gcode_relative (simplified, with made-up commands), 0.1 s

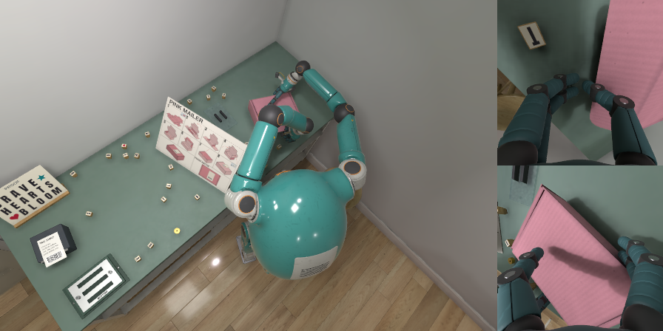R 645 -129 885, -4 47 -88, 70 -62 -36, 113, tips 0 -65 145, 12 64 147, -12 67 146. L 445 -150 838, 35 3 -94, 93 7 35, 4, tips 0 11 146, 12 -9 146, -12 -9 146. Base. Camera -193 411 2133, 36 -22 -91, -27 -95 12

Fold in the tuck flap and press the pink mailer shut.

T1 G91 G1 X0.6 Y-0.7 Z1.6 A1.4 B0.4 C-0.7 S97.9
T1 M100 (middle) 0.0 -1.9 0.0
T2 G91 G1 X1.7 Y0.3 Z4.2 A0.5 B-2.5 C0.0 S12.6
